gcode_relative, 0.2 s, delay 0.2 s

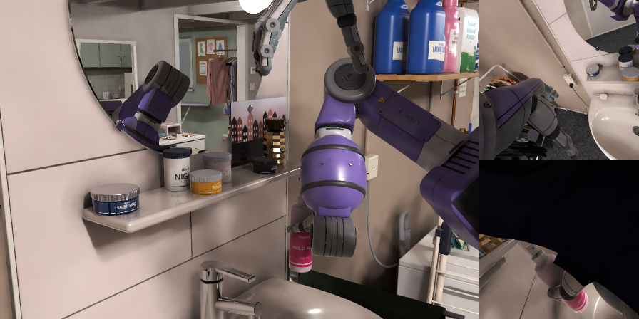R 316 -440 1094, 42 -83 -36, -89 -45 1, 43, tips 15 15 124, 21 72 125, 4 73 125, -12 71 121. L 418 -41 1437, 0 0 -100, -100 0 0, 96, tips 15 12 123, 21 -106 124, 4 -106 125, -13 -107 122. Camera 574 512 1436, -12 -97 -20, -99 13 -1

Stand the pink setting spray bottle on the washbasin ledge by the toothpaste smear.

T1 G91 G1 X28.9 Y-22.8 Z-16.0 A-0.3 B-0.1 C6.3 S28.3
